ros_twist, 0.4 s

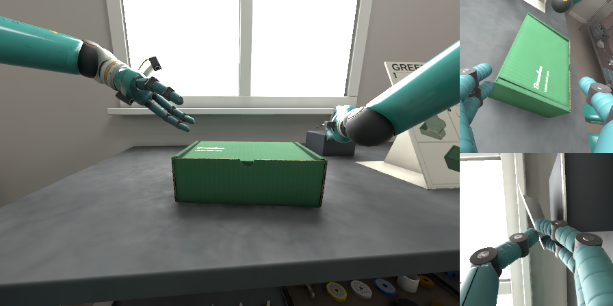R 771 -252 113, 98 -17 -4, -5 -1 -100, 0, tips 0 -5 144, 12 6 146, -12 12 148. L 573 146 147, -8 -87 -48, -88 -16 44, 99, tips 0 59 145, 12 -58 147, -12 -58 147. Base. Camera 191 8 153, 97 9 -23, 9 -100 0

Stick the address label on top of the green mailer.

right_twist: {linear: {x: -0.053, y: 0.105, z: 0.056}, angular: {x: 0.05, y: 0.21, z: -0.16}}
right_gripper: {position: 0.000}
right_thumb: {thumb_x: 0.000, thumb_y: 0.000, thumb_z: 0.000}
right_index: {index_x: 0.000, index_y: -0.006, index_z: -0.004}
right_middle: {middle_x: 0.000, middle_y: 0.011, middle_z: 0.006}
left_twist: {linear: {x: 0.000, y: 0.000, z: 0.000}, angular: {x: 0.00, y: 0.00, z: 0.00}}
left_gripper: {position: 0.099}
left_thumb: {thumb_x: 0.000, thumb_y: 0.000, thumb_z: 0.000}
left_index: {index_x: 0.000, index_y: 0.000, index_z: 0.000}
left_middle: {middle_x: 0.000, middle_y: 0.000, middle_z: 0.000}
cmd_vel: {linear: {x: 0.000, y: 0.000}, angular: {z: 0.000}}
